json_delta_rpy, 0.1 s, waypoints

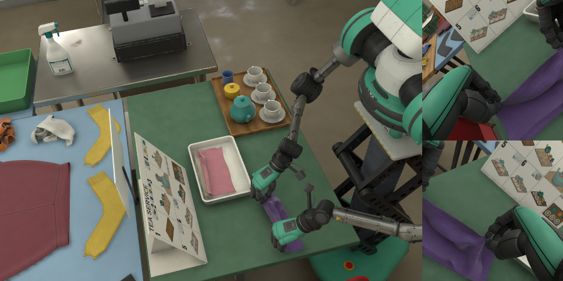R 477 66 57, 1 9 -100, 99 16 3, 0, tips 16 42 123, 21 55 125, 4 54 124, -12 50 121, -28 52 109. L 474 234 57, 3 -7 -100, -99 16 -4, 0, tips 13 -33 124, 20 -45 124, 5 -45 124, -13 -47 122, -28 -49 110. Base. Camera 759 861 1282, -10 -67 -73, -97 22 -7

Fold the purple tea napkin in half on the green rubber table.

{"right": {"position": {"x": 15.1, "y": 0.3, "z": -11.4}, "rotation": {"roll": 0.1, "pitch": 0.3, "yaw": 0.4}, "thumb": {"thumb_x": 1.3, "thumb_y": 12.4, "thumb_z": -5.5}, "index": {"index_x": -0.9, "index_y": -9.1, "index_z": -3.3}, "middle": {"middle_x": 0.1, "middle_y": -2.2, "middle_z": -1.3}, "ring": {"ring_x": 0.0, "ring_y": 0.9, "ring_z": 0.0}, "little": {"little_x": 0.1, "little_y": 0.9, "little_z": 0.0}}, "left": {"position": {"x": 15.4, "y": 0.7, "z": -11.1}, "rotation": {"roll": 0.1, "pitch": 0.2, "yaw": 0.3}, "grip": 0.01, "thumb": {"thumb_x": 3.5, "thumb_y": -18.3, "thumb_z": -6.0}, "index": {"index_x": -0.4, "index_y": 8.9, "index_z": -3.5}, "middle": {"middle_x": 0.2, "middle_y": 3.3, "middle_z": -1.8}, "ring": {"ring_x": 0.0, "ring_y": 0.1, "ring_z": 0.0}, "little": {"little_x": 0.1, "little_y": 0.0, "little_z": 0.0}}, "base": {"forward": 0.0, "left": -0.1, "turn_left": 0.0}}
